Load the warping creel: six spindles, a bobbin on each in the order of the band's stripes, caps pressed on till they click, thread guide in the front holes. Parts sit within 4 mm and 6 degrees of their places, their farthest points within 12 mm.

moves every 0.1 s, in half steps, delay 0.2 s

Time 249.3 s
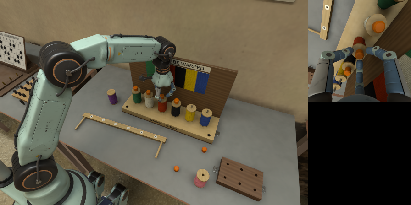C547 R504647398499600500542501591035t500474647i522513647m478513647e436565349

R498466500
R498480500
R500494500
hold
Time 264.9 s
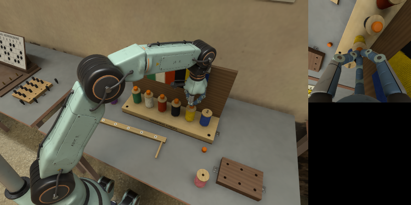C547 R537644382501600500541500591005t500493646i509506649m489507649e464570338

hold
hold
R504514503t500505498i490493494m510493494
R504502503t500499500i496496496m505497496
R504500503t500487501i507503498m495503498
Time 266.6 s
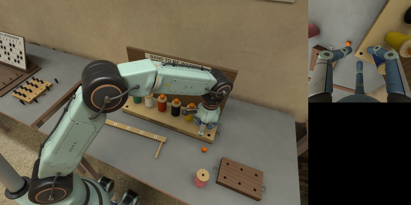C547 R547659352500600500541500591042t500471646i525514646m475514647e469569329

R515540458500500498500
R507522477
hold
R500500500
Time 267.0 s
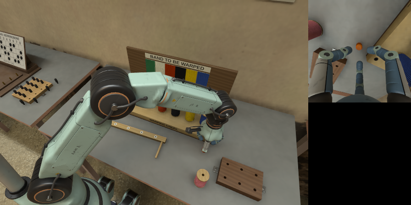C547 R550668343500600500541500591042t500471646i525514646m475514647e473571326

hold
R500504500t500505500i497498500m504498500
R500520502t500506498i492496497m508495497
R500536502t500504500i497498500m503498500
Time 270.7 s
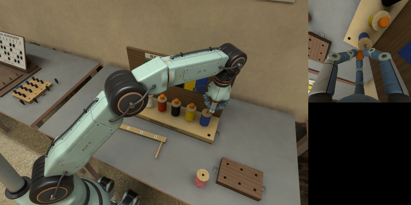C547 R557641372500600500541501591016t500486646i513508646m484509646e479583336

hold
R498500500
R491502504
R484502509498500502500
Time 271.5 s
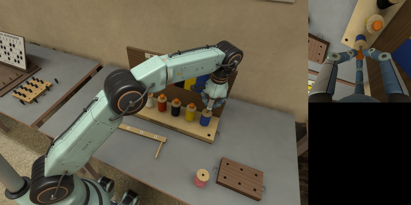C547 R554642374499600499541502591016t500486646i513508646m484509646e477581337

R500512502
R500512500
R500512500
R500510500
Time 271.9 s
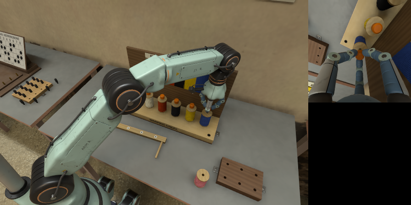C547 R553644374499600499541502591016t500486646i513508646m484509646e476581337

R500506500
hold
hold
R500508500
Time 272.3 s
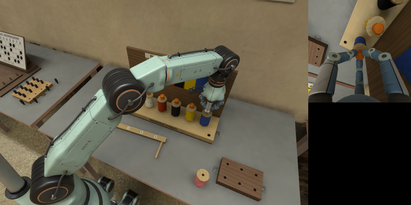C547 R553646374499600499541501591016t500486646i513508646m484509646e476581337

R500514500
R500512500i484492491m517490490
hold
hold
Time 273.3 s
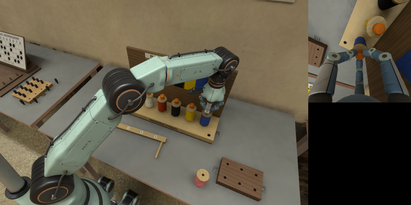C547 R554645374499600499541501591020t500484646i515509646m482510647e476580337

R502482500t500494500m497502500
Ri503501500
hold
hold
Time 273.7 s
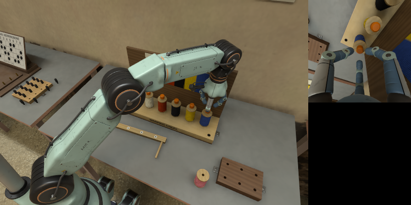C547 R554640374500600500541500591035t500475646i522513646m477513646e476580337

R502502500t500504500i497498500m504498500
R502506500
R502506500t500504500i496498500m504498500
Rt500504500i496498500m504498500
R500504502t500504500i496498500m504498500
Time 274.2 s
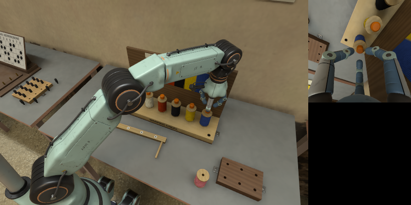C547 R554641374500600500541500591029t500478646i520512646m480511646e476581337

Rt500504500i496498500m504498500
R500504500t500504500i496498500m504498500
Rt500504500i496498500m504498500
R500504500t500504500i496498500m504498500
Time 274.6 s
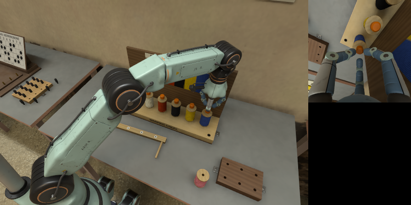C547 R554641374500600500541500591020t500483646i516509646m484509646e476581337

R500504500t500504500i496497500m504497500
R500504500t500504500i496497500m504497500
R500506500t500504500i496497500m504497500
R500514500t500504500i496498500m505498500
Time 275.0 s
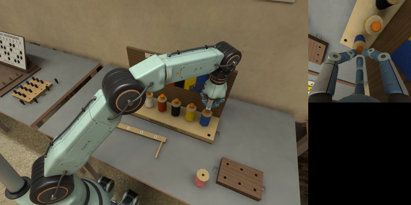C547 R554642374500600500541500591008t500488646i511506647m489506647e476581337

R500520500t500504500i496498500m505498500
R500524500t500504500i499500500m501500500
R498532500t500504498i493497496m507496496
R500534500t500505497i492495495m509495495
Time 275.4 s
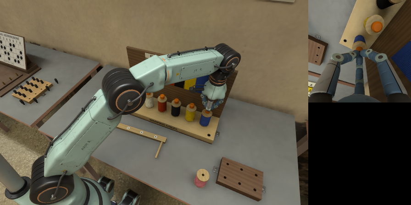C547 R554644374501600500541499591003t500492647i509505647m491505648e476580337

hold
R502532500
hold
R500530500t500504498i492495496m508495496
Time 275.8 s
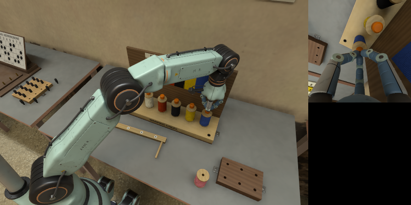C547 R554644374501600501541499591004t500492646i510506647m491506647e476580337

R500516500t500497500i499499498m502499498
R500504500t500483501i511506500m489506500
R500502500t500476501i520512500m480512500
R498496500500500500500t500478501i520512501m479512501
R486480499t500486499
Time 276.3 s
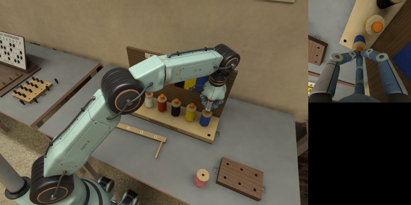C547 R554644374500600500541500591015t500483646i513507646m487507646e476580337

R468466496t500494500
R436472493
R410488492
R395498493
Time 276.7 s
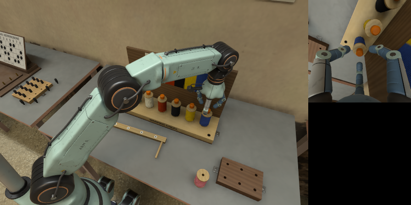C547 R549640374500600500541500591054t500465647i530517647m470517647e469573336

R393506493
R395512495
R396516497
R400522500
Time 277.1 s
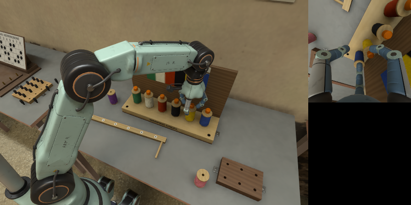C547 R527641372501600500541499591055t500465647i531517647m469517647e450559331

R400526502500498502500
R401532504500494502500
R401536506500492502500
R405540507500492502500
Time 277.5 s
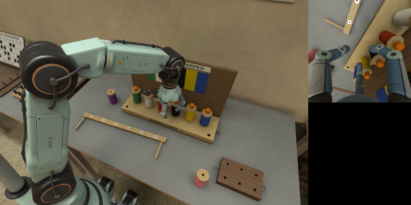C547 R505646372501600500540499591055t500465647i531517647m469517647e436552326

R405542507500494500500
R405546505500496500500
R407546504
R409548504
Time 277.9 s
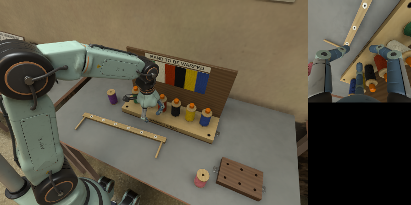C547 R484655374501600500536500593055t500465647i531517647m469517647e428549322

R411546504
R426540501
R445532499
R471518500
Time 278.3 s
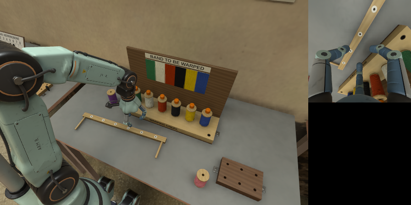C547 R464665375501600500535500594055t500465647i531517647m469517647e424548320

R492506500
hold
hold
R500524502
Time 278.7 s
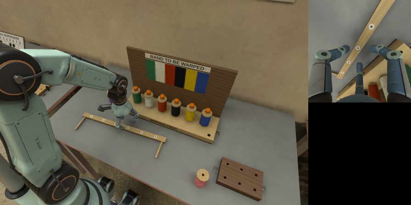C547 R459669375501600500535500594055t500465647i531517647m469517647e424548320

R497550504
R498558502
R500548500
R500528500
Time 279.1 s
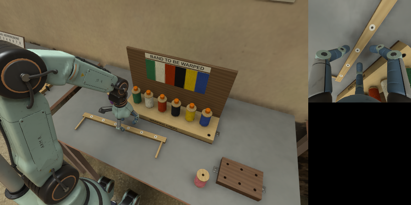C547 R459675375500600500535500594055t500465647i531518647m469517647e428550326

hold
hold
hold
Rt500506503
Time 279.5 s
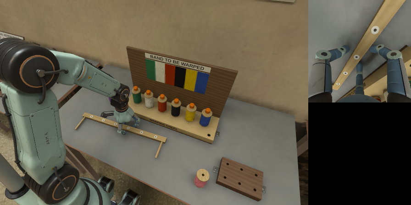C547 R459680375500600500535500594055t500465647i531517647m469517647e429551329

hold
Rt500506503
Rt500509501
Rt500511500
Rt500512498
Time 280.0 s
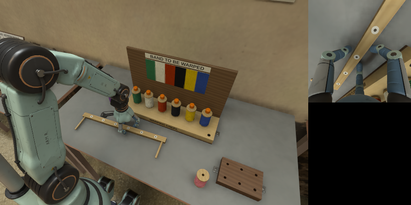C547 R459680375500600500535500594050t500471650i531517647m469517647e429551328

Rt500514497
Rt500515495
Rt500516494
Rt500518493
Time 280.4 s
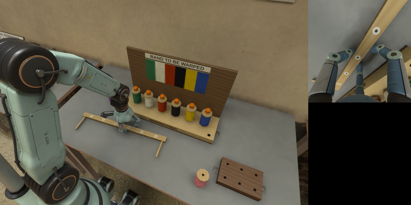C547 R459680375500600500535500594045t500481650i531519647m469520647e429551329

Rt500518491
Rt500519490m501495499
R500496500t500520489
R500470500
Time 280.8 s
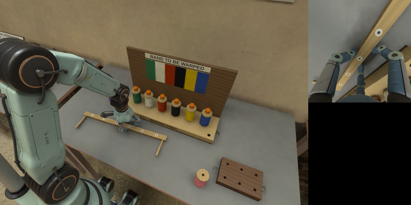C547 R459680375500600500535500594045t500487648i531524647m469524647e429551328

R502438502
R510412510507500495500
R519402518513502488500
R529410526518502481500
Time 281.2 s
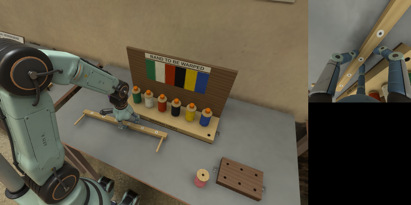C547 R459671375501600501535499594045t500490647i531526647m469527647e424548320

R540422535523502476500
R545434538526500475500
R547442538528500473500
R550448537528500473500
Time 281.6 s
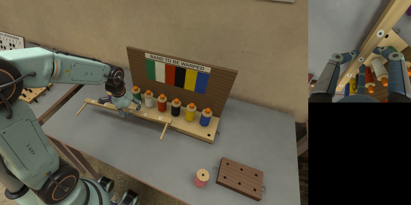C547 R467653382516598516535480592045t500490647i531526647m469527647e417546310

R548452534528500475500
R550452535528498475500
R547454532528496475500
R547452530528496473500
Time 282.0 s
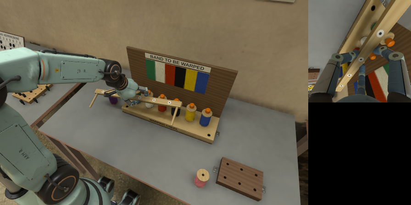C547 R478641390533588535528455585045t500490647i531526647m469527647e414546305

R545452530528494473500
R541454527526492475500
R542454523526492475500
R541456519526492473500
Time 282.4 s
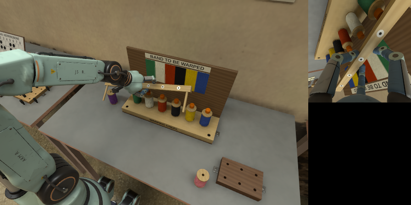C547 R488630398547571553514435575045t500490647i531526647m469527647e413545304

R538458516526488475500
R532460513526486475500
R529466508525484477500
R528472502523482476500
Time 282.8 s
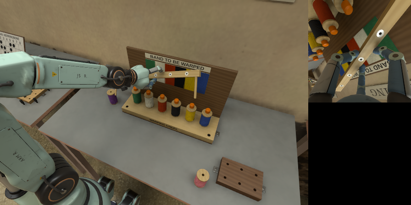C547 R497620402554550568495421562045t500490647i531526647m469527647e412546306

R524480495523480478500
R520494484522478480500
R516510471524478484500
R514530452528478491500
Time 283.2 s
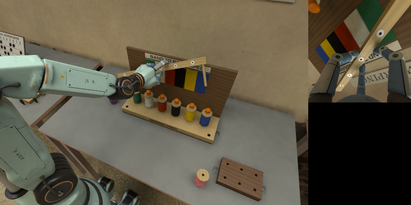C547 R502614403550528582473415545045t500490647i531526647m469527647e416546311

R514548433530478502500
R514558423530484512500
R512564419531490519500
R511562425530498522500
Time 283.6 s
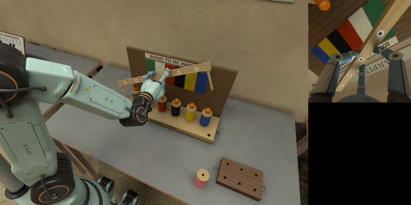C547 R504622391537509593465409523045t500490647i531526647m469527647e432550319

R514560433527502526500
R515562444525506528500
R515564456523508525500
R515562477516508522500
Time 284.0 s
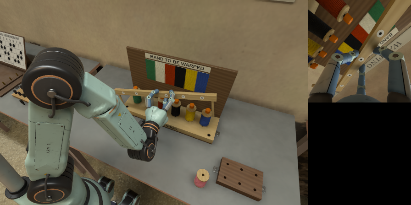C547 R507636374536494593484401500045t500490647i531526647m469527647e456559321

R515558495511506517500
R509534504
R502510502502500502500
hold
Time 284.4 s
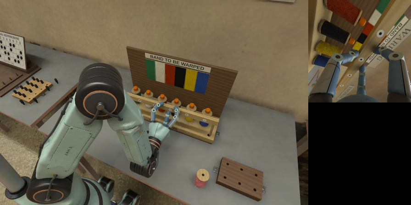C547 R510647371541490591496400491045t500490647i531526647m469527647e471569324

R500500500
R502502502
R502510513503500495500
R501520523506502491500
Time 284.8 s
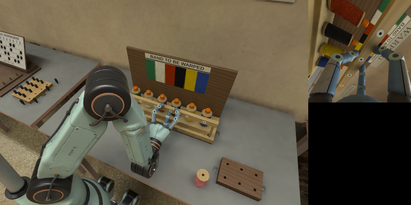C547 R510648372541490591496400491045t500490647i531526647m469527647e471569324

R503520525504502493500
R502512519
R500508508
R500510502
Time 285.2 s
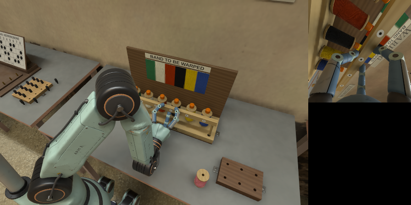C547 R511651376541486590491401489045t500490647i531526647m469527647e475575329

R500510500
R500510500
R500512502
R498514502
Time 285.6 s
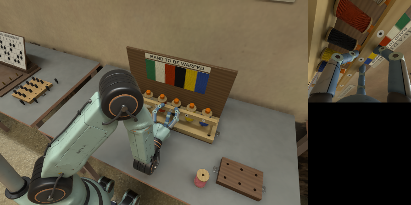C547 R511653376541486590491401489045t500490647i531527647m469527647e477577329

hold
Rt500501501
hold
Rt500501502
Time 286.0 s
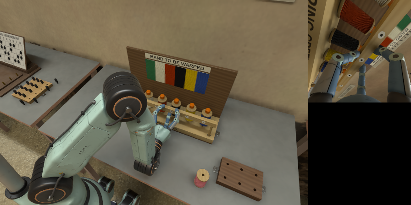C547 R511655376541486590491401488045t500492646i530529647m468528647e478578330

Rt500504500m503490499
R500494502t500506497
R500484502t500509494
R498478502
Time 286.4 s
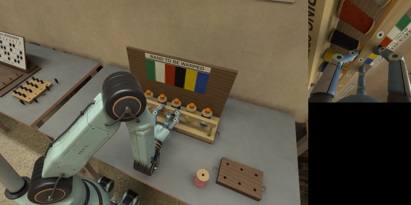C547 R511654376541486590491401488046t500489649i529527647m468527647e477577330

R499478496
R500476480499500506500
R499476465496500509500
R500484471496500507500t500511496m499493500
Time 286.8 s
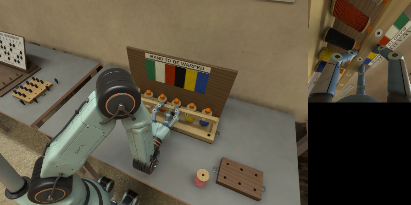C547 R511650376541487590492401489045t500486649i532522647m470524646e473572327

R500492488t500516493i498498500m497492500
Rt500518491i499499500m496492500
R505498497t500520489m495492500
R505500497t500520489i500499500
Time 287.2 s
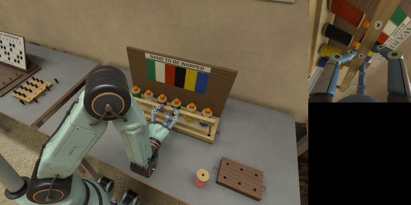C547 R510648372541490591496400491043t500486649i532520647m472525646e471569324

R511506504502500502500t500520488
R518512514503498505500
R521516517503498505500
R518516514
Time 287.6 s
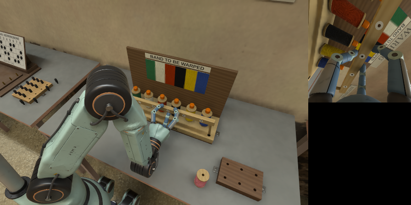C547 R511649374540490591497400491044t500489647i532523647m471528646e472571325

R511508506502500502500t500503500
Rt500505500
Rt500508500
Ri499496499m500491499
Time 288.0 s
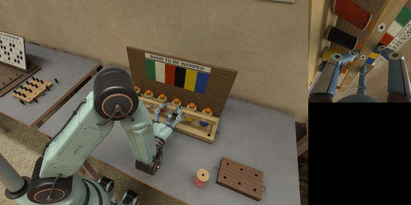C547 R513651376540490591498401490045t500488648i532523647m470527646e474573327

Rt500516493m501492499
R502500500497502505500t500519490i499497500m502492499
R504502501492504509500
R502502500490504508500
